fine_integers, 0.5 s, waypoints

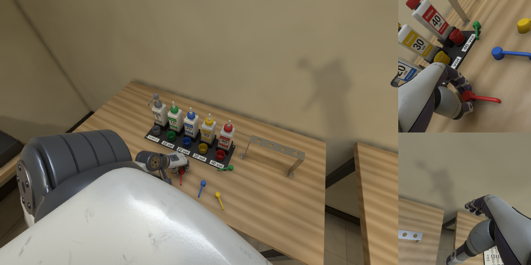R 624 -26 573, 0 0 -100, 100 0 0, 96, tips 15 -12 123, 21 106 124, 4 106 125, -13 107 122, -28 104 102. L 304 359 21, 4 -1 -100, -98 21 -4, 19, tips 15 -28 125, 24 -62 126, 6 -62 126, -10 -40 66, -22 -39 60. Base. Head 44 52. Camera 104 52 773, 44 43 -79, 69 -72 0
62438,-2595,57315,22215,22214,0,9600,1500,-1203,12307,2110,10564,12424,398,10632,12533,-1252,10667,12163,-2812,10436,10222,30447,35885,2053,-19599,24162,-490,1892,1526,-2806,12483,2366,-6207,12567,613,-6189,12568,-990,-4016,6635,-2167,-3904,5999,0,0,0,7665,9113

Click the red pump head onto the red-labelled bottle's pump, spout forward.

62462,-2574,57291,22211,22212,-6,9600,1492,-1200,12307,2112,10562,12425,393,10631,12533,-1256,10666,12164,-2815,10434,10224,31154,35872,5553,-19553,24223,-494,141,1626,-4449,11960,2274,-5414,12339,613,-5483,12237,-983,-4008,6061,-2008,-3908,5517,-5,16,1,7656,9114
